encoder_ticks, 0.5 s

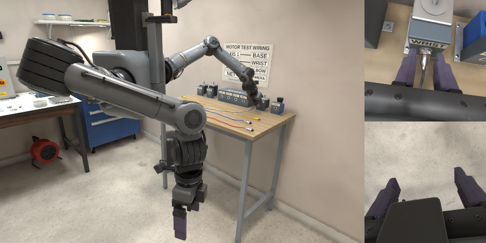R joints -39 117 24 116 -64 11 133, 402 -418 41, 0 0 -100, 0 -100 0, 94. L joints -44 124 3 86 -41 -19 -4, 504 723 55, 32 63 -71, 89 -45 0, 31. Torso joints 385. Base. Camera 560 -856 497, -34 87 -36, 93 37 0
1603,3385,2319,3364,1315,2175,3560,94,1547,3454,2077,3030,1582,1837,1998,31,385,0,0,2048

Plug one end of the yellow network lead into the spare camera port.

1603,3385,2319,3364,1315,2175,3560,94,1764,3408,1906,3132,1720,1845,1767,31,385,0,0,2048
